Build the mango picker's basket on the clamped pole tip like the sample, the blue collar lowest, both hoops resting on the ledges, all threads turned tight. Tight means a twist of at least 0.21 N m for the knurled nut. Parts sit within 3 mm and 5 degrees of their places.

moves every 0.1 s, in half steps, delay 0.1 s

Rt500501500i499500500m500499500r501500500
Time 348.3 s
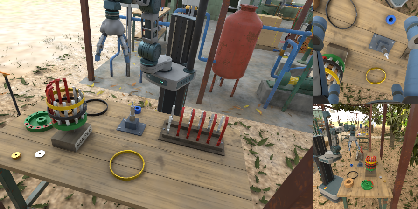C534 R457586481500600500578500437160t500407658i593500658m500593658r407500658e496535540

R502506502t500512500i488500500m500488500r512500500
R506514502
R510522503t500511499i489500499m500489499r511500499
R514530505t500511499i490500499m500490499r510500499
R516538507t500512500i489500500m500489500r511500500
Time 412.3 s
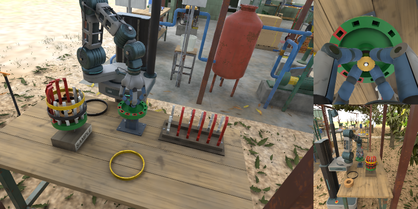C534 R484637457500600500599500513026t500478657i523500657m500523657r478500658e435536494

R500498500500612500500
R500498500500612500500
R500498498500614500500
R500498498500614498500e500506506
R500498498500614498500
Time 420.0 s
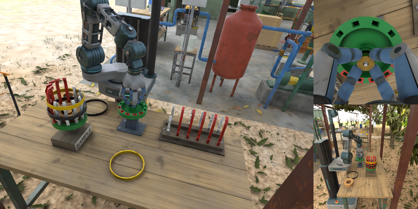C534 R485637457500600500512500401025t500478657i522500657m500522657r477500657e435537496

R498498498500614500500
R498498498500614500500
R498498498500614500500
R498498498500614500500e503506510
R498498500500614500500
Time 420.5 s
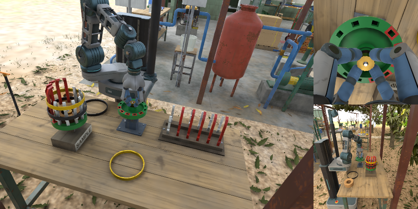C534 R485637457500600500420500440025t500478657i522500657m500522657r477500657e435537496

R498496500500614500500
R498498498500606500500
R498498500500568500500
hold
hold
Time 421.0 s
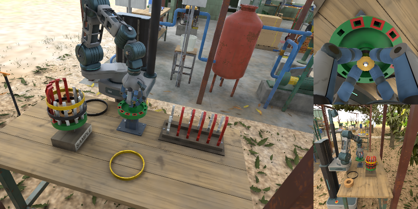C534 R485637457500600500404500527025t500478657i522500657m500522657r477500657e436539498

hold
R498496500498498500500t500504499i494500498m500494498r506500498
R500496500498496500500t500501500i499500500m500501500r499500500
R500498500500496500500t500498500i502500500m500502500r498500500
R498498500500488500500t500496500i504500500m500504500r496500500
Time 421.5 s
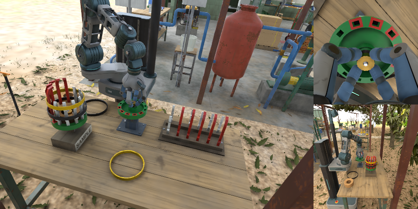C534 R485637456500600500404500527028t500477658i523500657m500524658r476500657e436538498

R498498500500450500500
R500500500500410500500m500503500
R500502500500390500500t500498500i502500500
R500500500500386500500i502500500r499500500
R500500500500386500500m500501500
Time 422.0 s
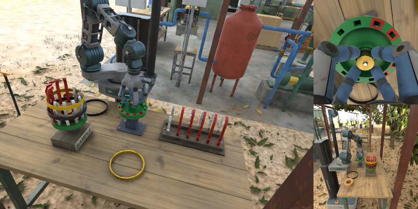C534 R484637456500600500408500462036t500473657i527500657m500528658r473500657e435538497

R502500500500386500500t500499500r499500500
R500500500500386500500
R498498500500388500500e500502500
R500500500500388500500
R500500500500386500500
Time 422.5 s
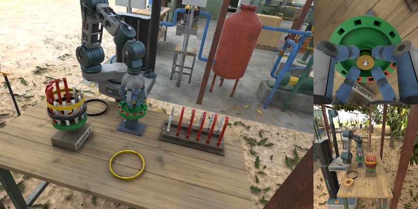C534 R484637456500600500487500401038t500472658i528500657m500528658r472500657e435537496

R502500500500386500500
R500500500500386500500
R500500502498386500500
R500500500498386500500
R500500500500388502500
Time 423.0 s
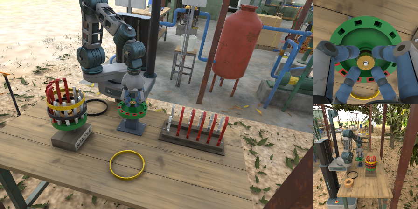C534 R485637457501600500580499441038t500471658i528500657m500528658r472500657e434536495

R500500498500388502500
R500500500500386500500
R500500500500386500500
R500498500500386500500
R500500500500386500500
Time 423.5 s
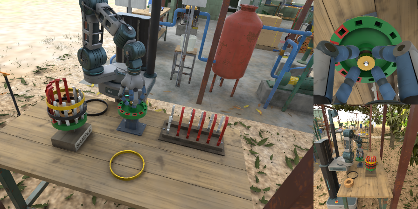C534 R484637456500600500591500540038t500471658i528500657m500528658r472500657e435536494

R500500500498388500500
R500500500498388500500
R500500500500386500500
R500500500500386500500
R500500500500386500500
